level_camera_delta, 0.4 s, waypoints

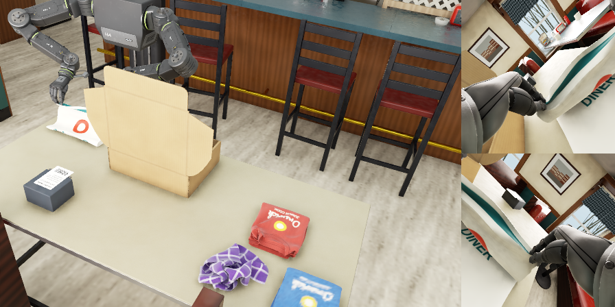R -680 923 1606, -7 93 -35, -18 -36 -91, 0, tips 14 34 106, 20 44 106, 2 40 106, -11 38 102, -24 40 92. L -466 918 1522, -19 93 -30, 50 36 79, 0, tips 13 -34 105, 18 -41 105, 3 -39 106, -11 -38 103, -24 -40 92. Base. Camera 1031, 5 58 82, 100 -9 0

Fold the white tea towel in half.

R519541540489497502500t501525491i496485494m502495497r500500500l500500500 L523542543490508507501t507458470i497524485m503514491r500500500l500499500 B500500500
